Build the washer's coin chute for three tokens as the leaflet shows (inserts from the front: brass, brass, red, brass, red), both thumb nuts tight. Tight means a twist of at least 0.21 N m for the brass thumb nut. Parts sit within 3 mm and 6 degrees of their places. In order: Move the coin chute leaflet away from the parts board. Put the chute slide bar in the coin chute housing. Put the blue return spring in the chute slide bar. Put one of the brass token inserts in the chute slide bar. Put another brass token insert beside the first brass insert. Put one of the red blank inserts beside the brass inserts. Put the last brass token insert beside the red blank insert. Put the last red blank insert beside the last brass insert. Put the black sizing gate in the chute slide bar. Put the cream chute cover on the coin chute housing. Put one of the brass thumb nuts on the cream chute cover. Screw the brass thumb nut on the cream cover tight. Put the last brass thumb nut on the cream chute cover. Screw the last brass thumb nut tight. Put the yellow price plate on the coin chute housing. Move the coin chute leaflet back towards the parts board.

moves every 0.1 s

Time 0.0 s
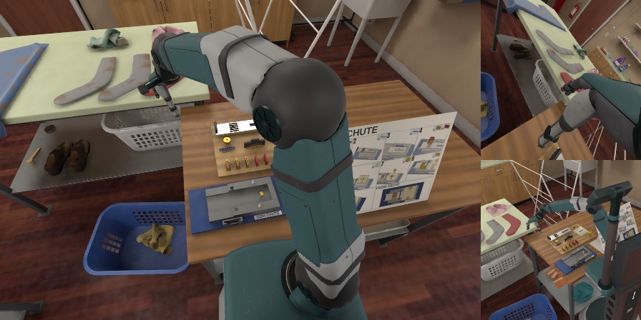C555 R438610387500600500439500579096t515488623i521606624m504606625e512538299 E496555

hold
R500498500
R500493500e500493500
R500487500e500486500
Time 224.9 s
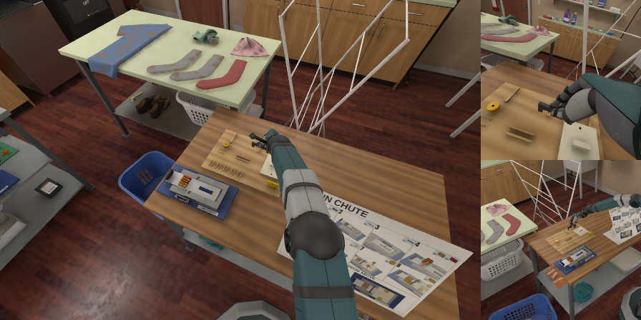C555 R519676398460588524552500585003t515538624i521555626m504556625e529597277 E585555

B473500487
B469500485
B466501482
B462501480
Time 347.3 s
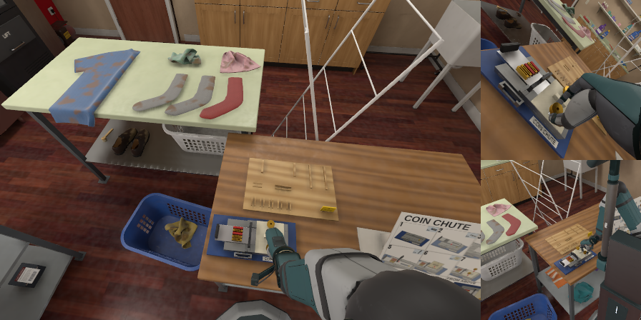C555 R521684294500600500496500600012t515527624i515563625m507545563e527546246 E585555

R500504500
R500504500
R500504499
R500504499
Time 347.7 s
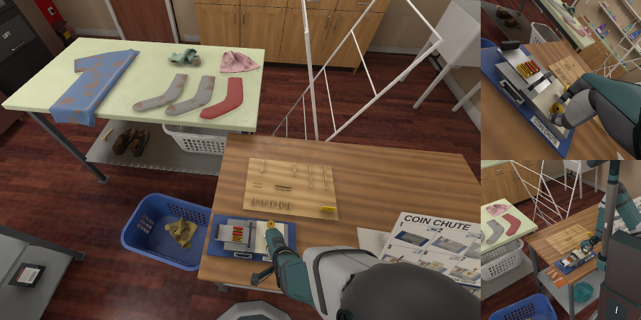C555 R521686294500600500496500600012t515527624i515563625m507545563e527547248 E585555

R500503500
R500501500
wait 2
Rt501513497i502488497m500500501
Rt500500499i500500499m500500502
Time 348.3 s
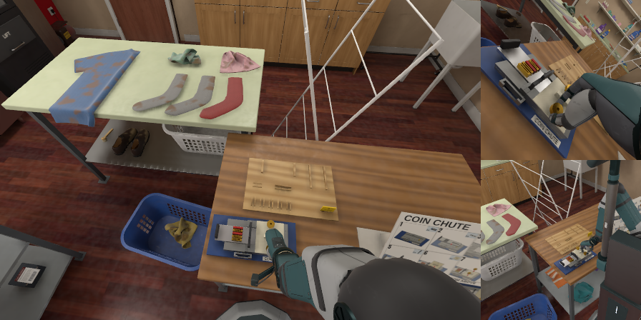C555 R521687294500600500496500600012t514527624i515563626m507545564e527548248 E585555

Rt500495500i501505500m500500503
Rt496496500i504504500
R500500500t490500500i510500500m500500502
Rt485505500i513495500m500500502
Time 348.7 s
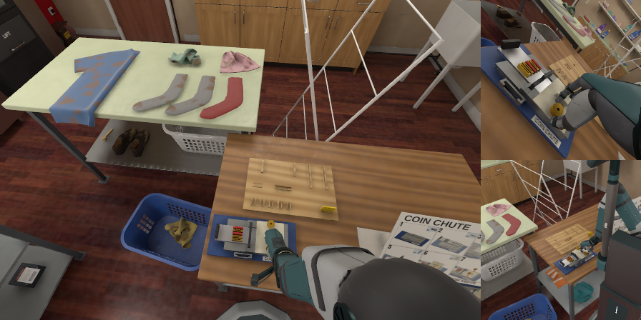C555 R521687294500600500496500600017t507524624i522566626m507545567e527548248 E585555

Rt487508500i513492500
Rt494509500i505492499m500500502
Rt504511500i498489498
Rt510513499i492487496
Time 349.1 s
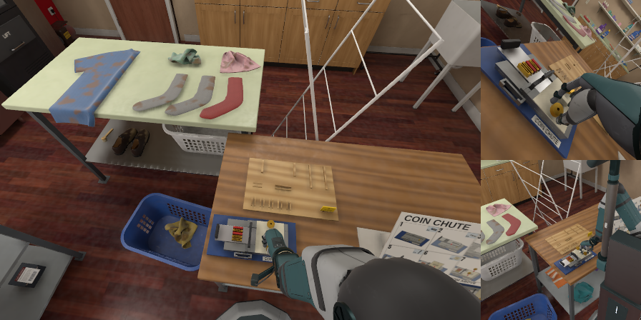C555 R521687294500600500496500600003t499533624i530556625m507544569e527548248 E585555

Rt513509500m500500501
hold
Rt513509499i495491497
Rt513509498i494491496
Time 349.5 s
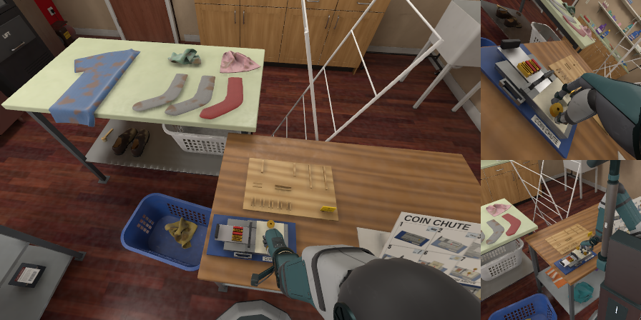C555 R521687294500600500496500600005t502531625i527558626m507544570e527548248 E585555

Rt513510497i493490496
Rt514511496
Ri495489495
Rt513514496i496488495
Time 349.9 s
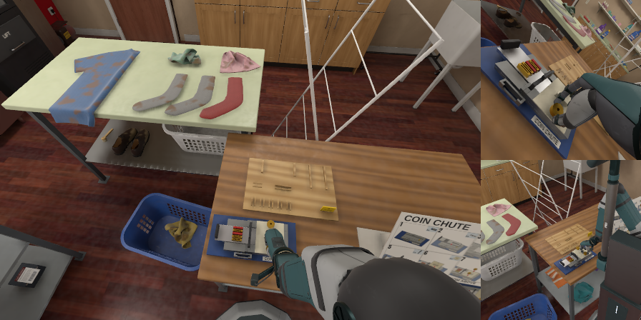C555 R521687294500600500496500600011t508527624i520561626m507544570e527548248 E585555

Rt512515496i496487495m500500501
Rt506500500i496501500
Rt504498500i498503500
Rt502497500i500505500
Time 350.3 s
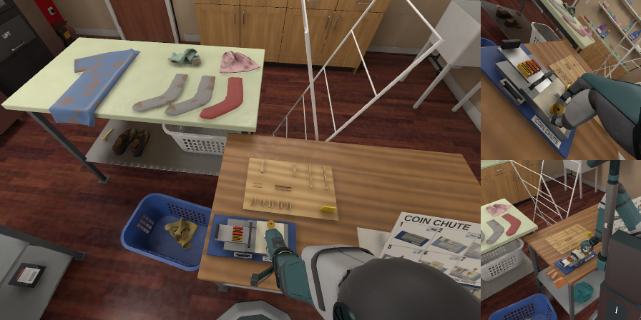C555 R521687294500600500496500600015t514525625i515565626m507544570e527548248 E585555

Rt499497499i502503499
Rt493499500i507501500
Rt487504500i512497500
Rt485508500i513493500
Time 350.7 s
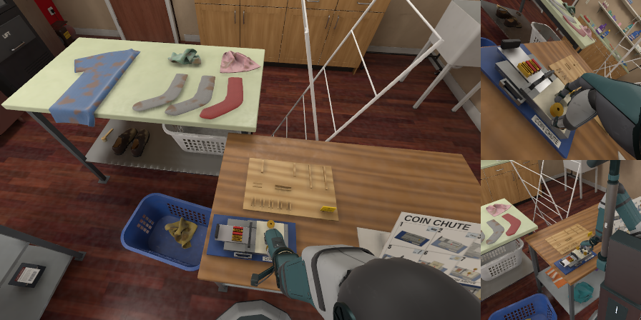C555 R521687294500600500496500600016t504525625i525566626m507544570e527548248 E585555

Rt491509500i509492500
Rt500510500i501490499
Rt508513499i494487497
Rt511513498i492486496
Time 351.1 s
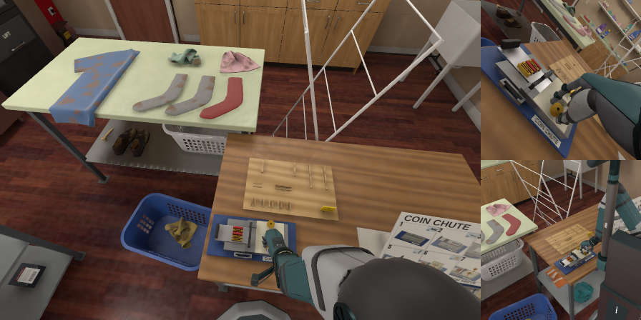C555 R521687294500600500496500600003t500533625i529557625m507544570e527548248 E585555

Rt513509499i494490497
hold
Rt512509498i494491495
Rt513510497i493491495
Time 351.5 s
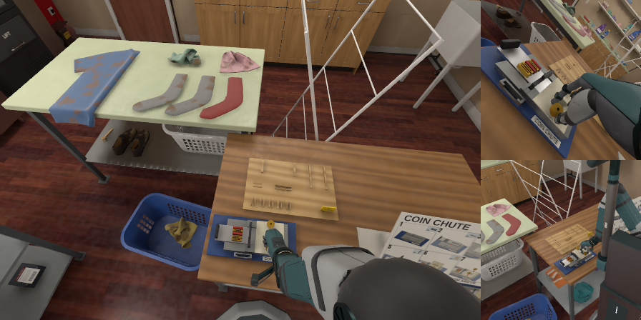C555 R521687294500600500496500600006t502531624i526558626m507544570e527548248 E585555

Rt514511497
Rt514512496i494489495
Rt513513496i495488495
Rt513514496
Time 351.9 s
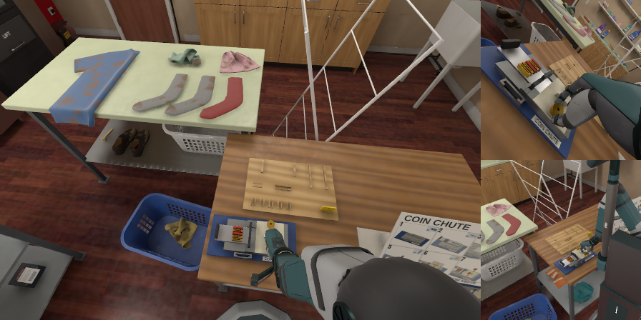C555 R521687294500600500496500600012t509527624i518562626m507544570e527548248 E585555

Ri498487496
Rt504500500i498502500
Rt502497500i499504500
Rt499496500i500504500
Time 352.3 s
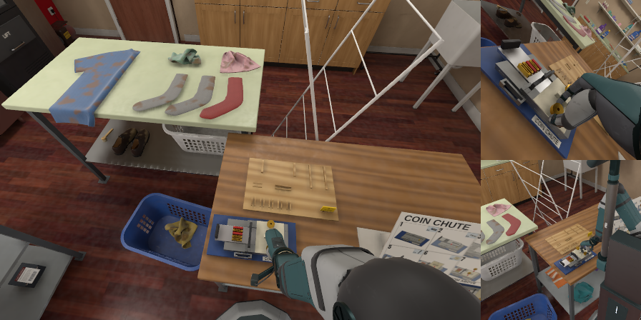C555 R521687294500600500496500600016t514524625i516566626m507545571e527548248 E585555

Rt495498500i505502500
Rt489502500i511498500
Rt485506500i514494500
Rt487508499i511493499
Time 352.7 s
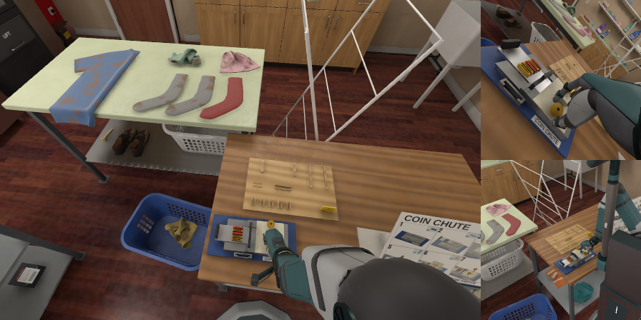C555 R521687294500600500496500600013t501526625i528563626m507545571e527548248 E585555

Rt496509499i504492499
Rt505512499i496489498
Rt511514499i492486497
Rt513510500i493490497
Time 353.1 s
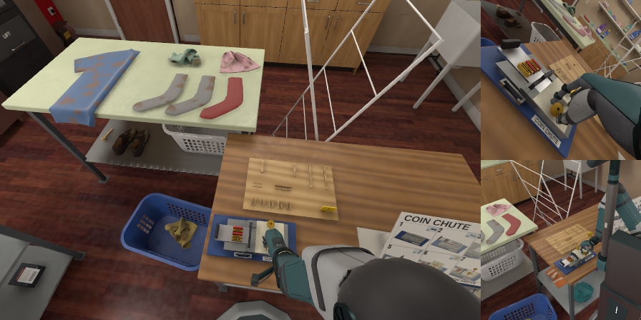C555 R521687294500600500496500600004t500532624i528557626m507545571e527548248 E585555

hold
Rt513510499
Rt513511497i495490495
Ri494490495
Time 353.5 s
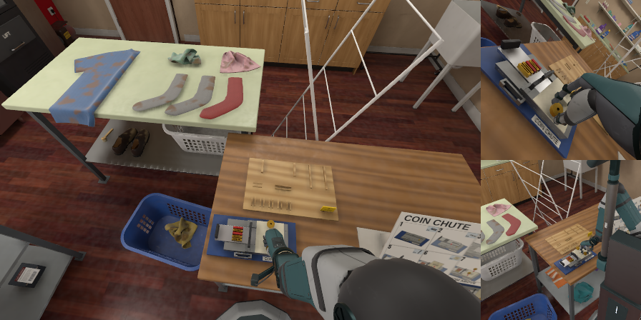C555 R521687294500600500496500600008t504529625i526559626m507545571e527548248 E585555

Rt513512496i493490495
Rt513513496i494489495
Ri495488495
Rt510515495
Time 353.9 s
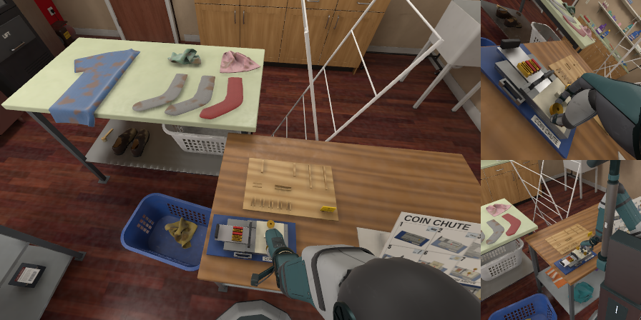C555 R521687294500600500496500600012t512527625i517562626m507545571e527548248 E585555

Rt503500499i497501500
Rt501497499i499504500
Rt501496500i500505500
Rt498498500i503503500
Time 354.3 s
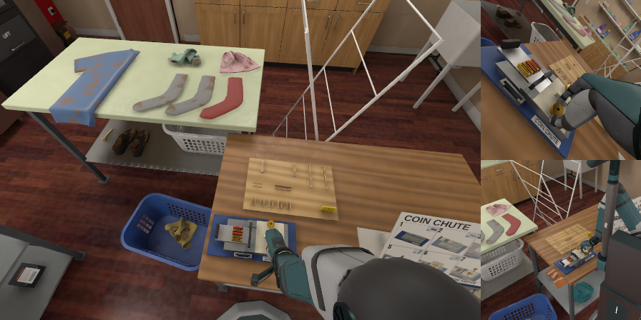C555 R521687294500600500496500600017t514523624i516566625m507545571e527548248 E585555

Rt491500500i508500500
Rt486505500i513496500
Rt486508500i513493500
Rt492509500i507492500
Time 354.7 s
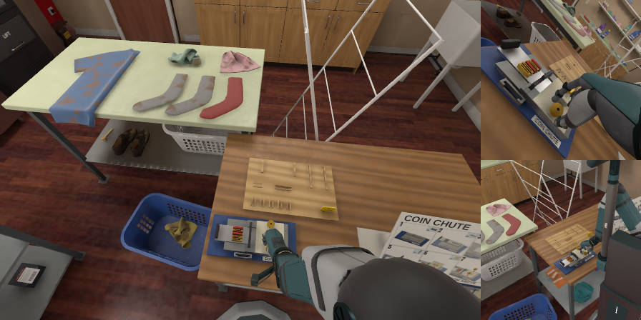C555 R521687294500600500496500600011t499528624i530562626m507545571e527548248 E585555

Rt502511499i499490498
Rt509513499i493487496
Rt512513498i493487495
Rt513508500i495491497
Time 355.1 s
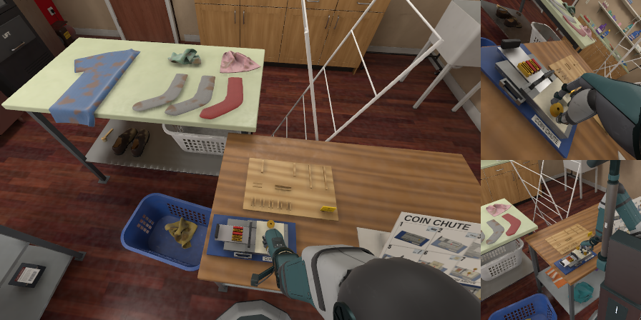C555 R521687294500600500496500600002t500534624i528556625m507545571e527548248 E585555

Rt513508499i495491497
Rt513508499i494491497
Rt513510498i493491496
Rt513511497i493490495
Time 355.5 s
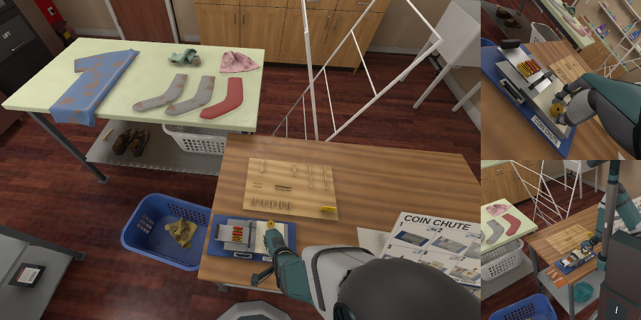C555 R521687294500600500496500600007t504530625i524559626m507545571e527548248 E585555

Rt513512496i494490495
Rt513513495i496489495
Ri497488496
Rt510515496
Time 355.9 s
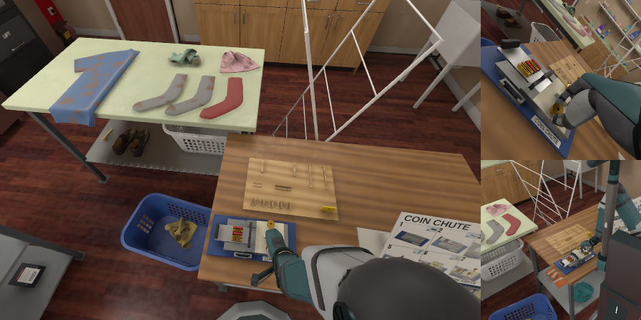C555 R521687294500600500496500600012t512527624i517562626m507545571e527548248 E585555

Rt503498500i497503500
Rt502496500i499505500
Rt500496500i501505500
Rt494498500i506502500
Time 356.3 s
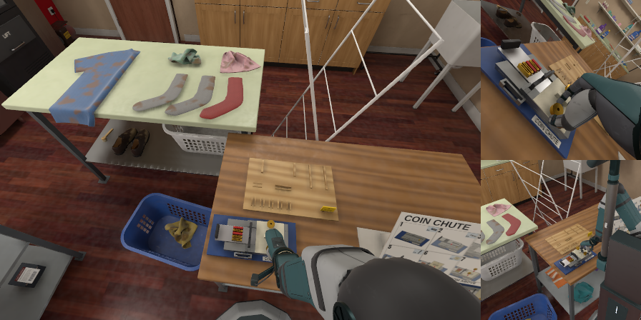C555 R521687294500600500496500600017t514523624i516567626m507545571e527548248 E585555

Rt488502500i512498500
Rt485507500i514494500
Rt489509500i510492500
Rt498510500i502491499
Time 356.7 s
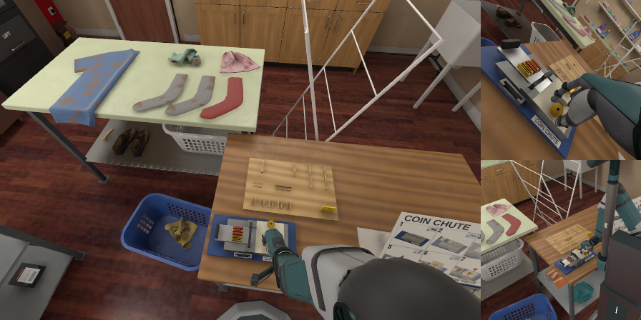C555 R521687294500600500496500600008t498530624i531560626m507545571e527548248 E585555

Rt507512499i495488497
Rt511513498i492486495
R500500500t512508499i494491497
Rt512508499
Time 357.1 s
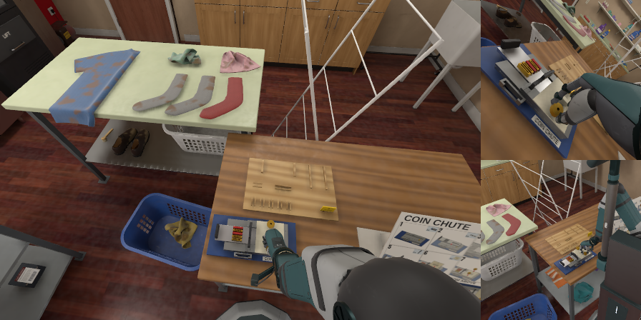C555 R521687294500600500496500600003t501533624i527556625m507545571e527548248 E585555

Rt513508499i495491497
Rt513509498i495491496
Rt513510497i493491495
Rt514511496
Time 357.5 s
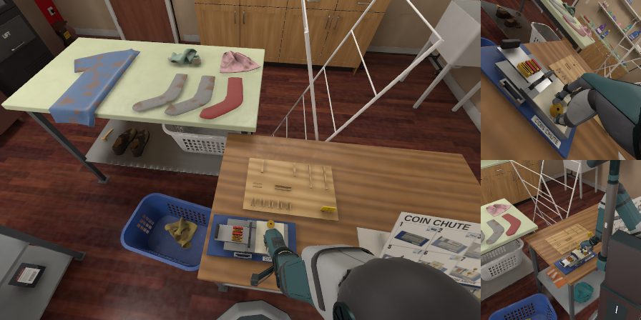C555 R521687294500600500496500600008t505529624i523560625m507545571e527548248 E585555

Ri494489495
Rt512514496i496488496
Rt511515496
Rt504500500i497502500
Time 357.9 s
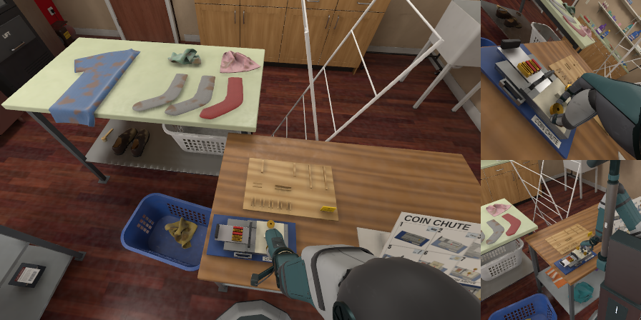C555 R521687294500600500496500600012t513527624i516563626m507545571e527548248 E585555

Rt502497500i499504500
Rt501496500i500505500
Rt497497500i504503500
Rt491501500i510500500
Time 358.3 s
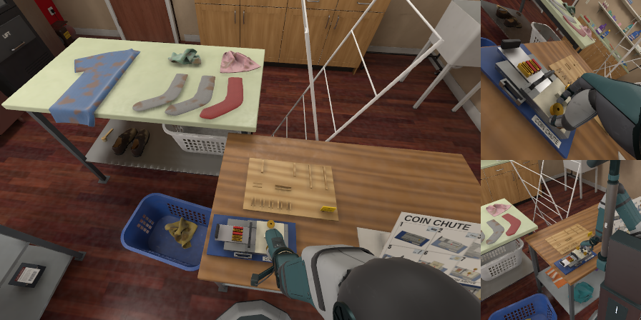C555 R521687294500600500496500600018t512523624i518567626m507545571e527548248 E585555

Rt486505500i514495500
Rt487508500i513492500
Rt494509499i506491499
Rt503511499i497489498
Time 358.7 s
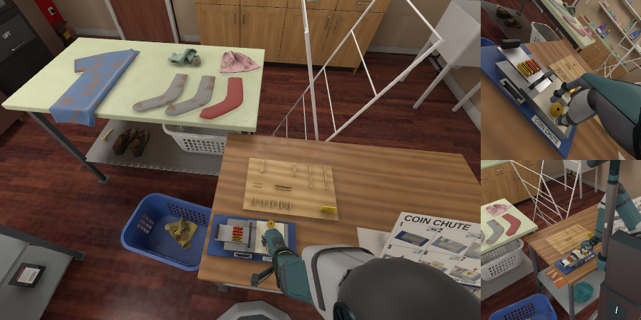C555 R521687294500600500496500600006t499531624i531558625m507545571e527548248 E585555

Rt510514498i492486496
Rt513509500
Ri494491497
Rt512509499i494491496
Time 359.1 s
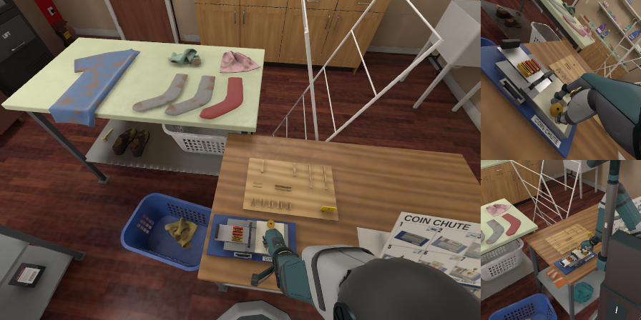C555 R521687294500600500496500600004t502532625i527557626m507545571e527548248 E585555

Rt513509498i494491496
Rt513510497i494490495
Rt514511496i494490495
Ri494489495
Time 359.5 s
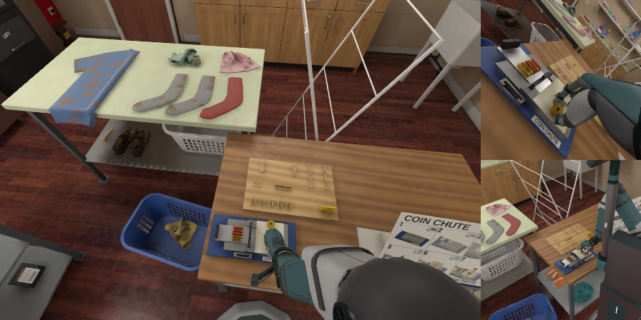C555 R521687294500600500496500600009t506529624i523560626m507545571e527548248 E585555

Rt513514496i495488495
hold
Rt505500500i496501500
Rt503498500i498503500
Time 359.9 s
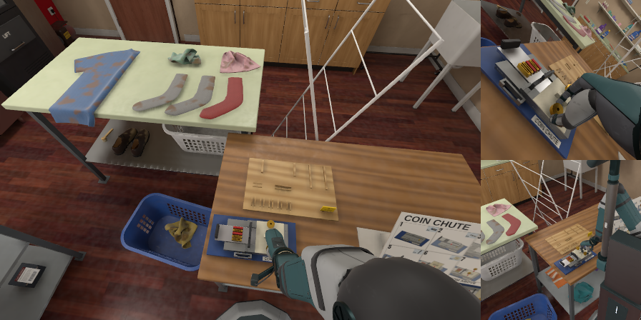C555 R521687294500600500496500600014t513526625i516564626m507545571e527548248 E585555

Rt502496500i499505500
Rt499497500i502503500
Rt493499500i508501500
Rt487504500i512496500
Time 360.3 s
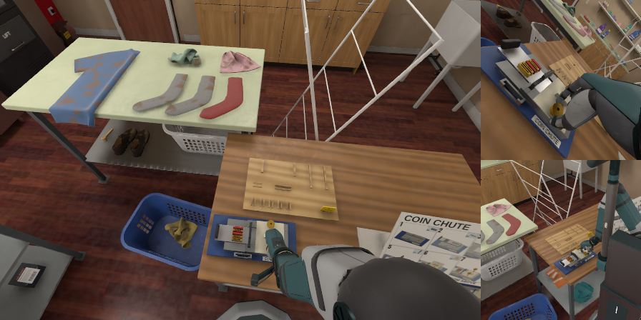C555 R521687294500600500496500600018t510523625i520567626m507545571e527548248 E585555

R500500500t485508500i513493500
Rt491509499i509492499
Rt500510499i501491498
Rt508513499i494487497
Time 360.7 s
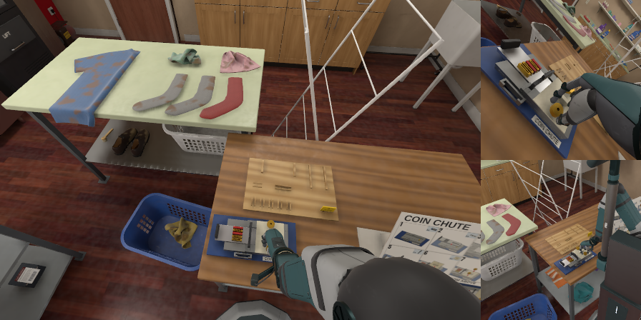C555 R521687294500600500496500600004t499532624i530557625m507545571e527548248 E585555

Rt511513498i492486496
Rt513509499i494490497
hold
Rt513509499i494491496
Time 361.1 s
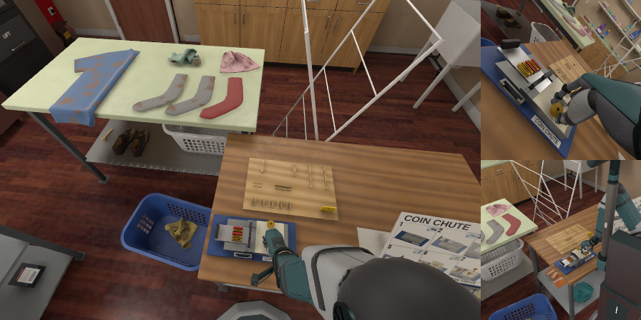C555 R521687294500600500496500600004t501532624i527557625m507545571e527548248 E585555

Rt513510498i493491496
Rt514511497i493491495
Rt514512496i494490495
Rt514513496i496489495
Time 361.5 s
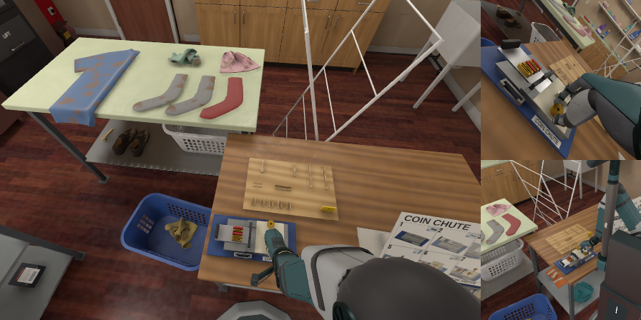C555 R521687294500600500496500600011t507528624i520561626m507545571e527548248 E585555

Ri496488496
Rt511515496
Rt504499500i497502500
Rt502497500i499504500
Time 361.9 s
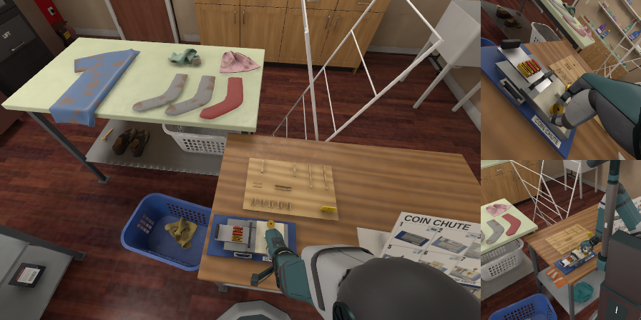C555 R521687294500600500496500600014t514525625i515564626m507545571e527548248 E585555

Rt500496500i501504500
Rt495498500i505502500
Rt489502500i511498500
Rt485506500i514494500
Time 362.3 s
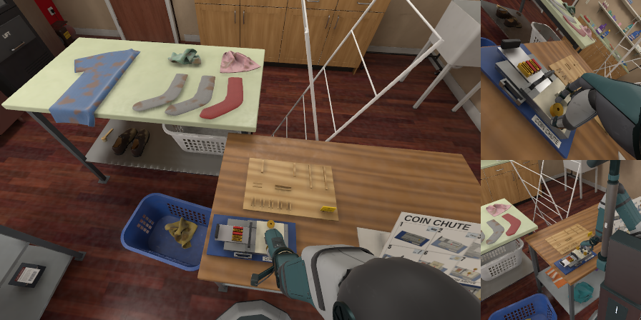C555 R521687294500600500496500600017t506524625i523566626m507545571e527548248 E585555

Rt488508499i512493499
Rt496509499i504492499
Rt505512499i496489498
Rt511514499i492486497
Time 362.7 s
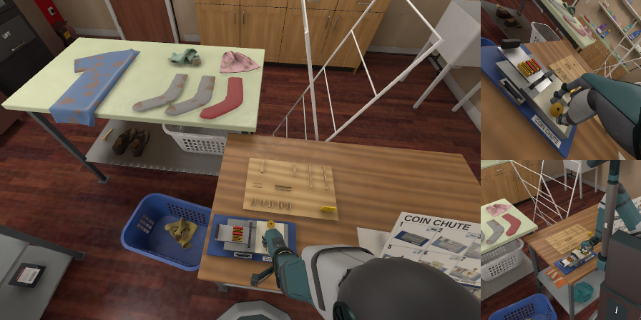C555 R521687294500600500496500600004t499532624i529557625m507545571e527548249 E585555

Rt513510500i494490497
Ri494490496
Rt512509499i494491496
Rt513510497
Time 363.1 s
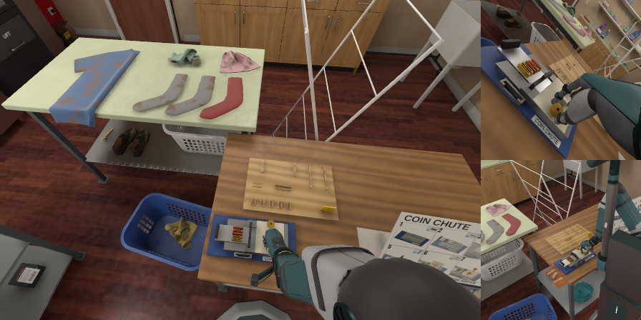C555 R521687294500600500496500600006t503530625i526558626m507545571e527548248 E585555

Rt513511497i494490495
Rt513512496i494489495
Rt513513496i494489495
Rt512515495i495488495
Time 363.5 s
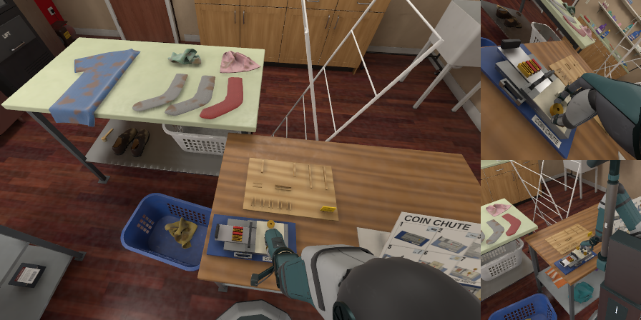C555 R521687294500600500496500600012t510526625i520562626m507545571e527548248 E585555

hold
Rt503501500i497501500
Rt501498500i498504500
Rt500496500i499505500
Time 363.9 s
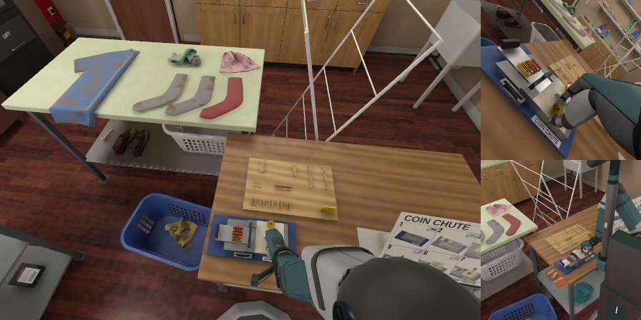C555 R521687294500600500496500600016t514524625i515565626m507545571e527548249 E585555

Rt498498499i503503499
Rt492500500i509500500
Rt486505500i513496500
Rt486508500i513493500
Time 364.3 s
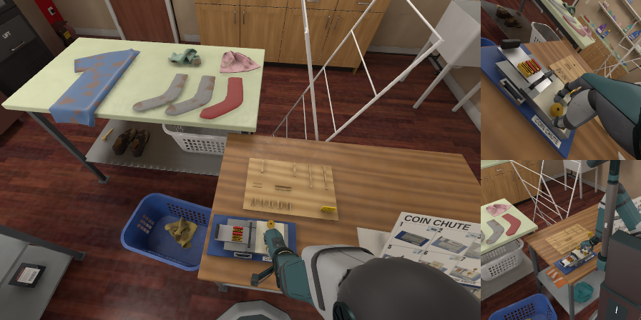C555 R521687294500600500496500600015t503525625i526565626m507545571e527548248 E585555

Rt492509500i507492500
Rt502511499i499490498
Rt509513499i493487497
Rt511514498i492486496
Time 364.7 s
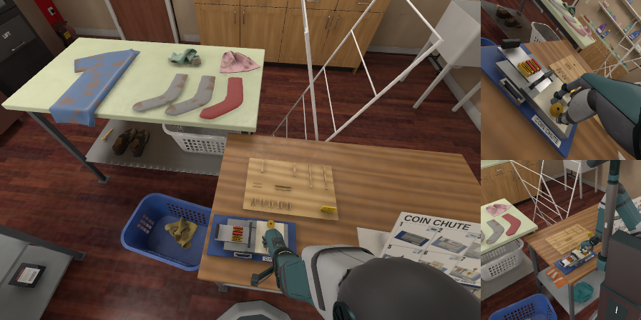C555 R521687294500600500496500600002t500533624i528556625m507545571e527548249 E585555

Rt513508499i495491497
Ri495491496
Rt514509499i495492496
Rt514510498i494491496
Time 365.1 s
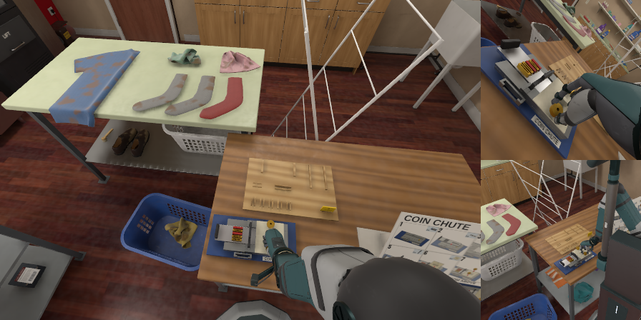C555 R521687294500600500496500600006t503530625i526557625m507545571e527548248 E585555

Rt513511497i493491496
Rt514512496
Ri495489495
Rt511515495i496488495
